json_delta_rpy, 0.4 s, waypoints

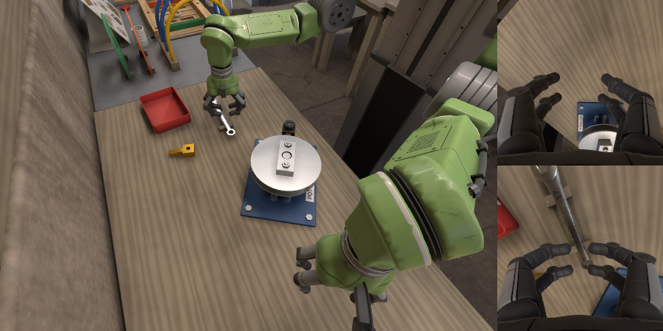R 397 -255 864, 0 -2 -100, -92 40 -1, 22, tips 18 -19 130, 18 19 130, -18 19 129, -18 -19 129. L 469 316 976, 0 0 -100, 78 -63 0, 62, tips 18 39 147, 18 -39 146, -18 -39 146, -18 39 146. Base. Camera 631 332 1416, -29 -52 -80, -88 48 0

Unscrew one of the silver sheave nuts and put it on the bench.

{"right": {"position": {"x": -7.8, "y": 96.4, "z": 53.0}, "rotation": {"roll": 0.7, "pitch": -0.5, "yaw": -42.8}, "grip": 0.20, "thumb": {"thumb_x": 0.0, "thumb_y": -1.6, "thumb_z": 1.4}, "index": {"index_x": 0.0, "index_y": 1.2, "index_z": 1.3}, "middle": {"middle_x": 0.0, "middle_y": 1.7, "middle_z": 1.4}, "ring": {"ring_x": 0.0, "ring_y": -2.1, "ring_z": 1.6}}, "left": {"position": {"x": 0.0, "y": 0.2, "z": 0.0}, "thumb": {"thumb_x": 0.0, "thumb_y": 0.3, "thumb_z": 0.0}, "index": {"index_x": 0.0, "index_y": 0.0, "index_z": 0.1}, "middle": {"middle_x": 0.0, "middle_y": 0.0, "middle_z": 0.1}, "ring": {"ring_x": 0.0, "ring_y": 0.0, "ring_z": 0.1}}}
